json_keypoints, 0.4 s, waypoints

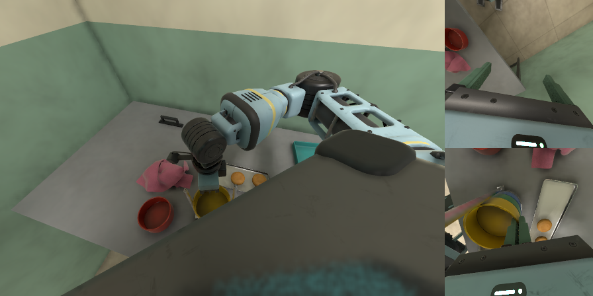R 331 -98 143, -1 0 -100, 92 -40 -1, 4. L 331 436 345, 0 0 -100, 0 100 0, 110. Base. Head -29 52. Camera 145 -36 573, 54 -30 -78, -48 -88 0
{"right": {"points": [332.2, -98.1, 262.9, 320.5, -93.5, 143.0, 342.2, -102.9, 142.9]}, "left": {"points": [331.1, 435.8, 464.5, 331.2, 500.9, 344.6, 331.2, 370.9, 344.4]}, "base": [0.0, 0.0, 0.000], "head": [-0.500, 0.901]}

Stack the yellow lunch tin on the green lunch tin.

{"right": {"points": [331.6, -98.9, 264.2, 309.5, -88.8, 144.5, 351.4, -106.9, 143.9]}, "left": {"points": [331.0, 436.0, 464.4, 331.1, 501.1, 344.5, 331.1, 371.1, 344.4]}, "base": [-0.1, 0.0, 0.000], "head": [-0.499, 0.901]}
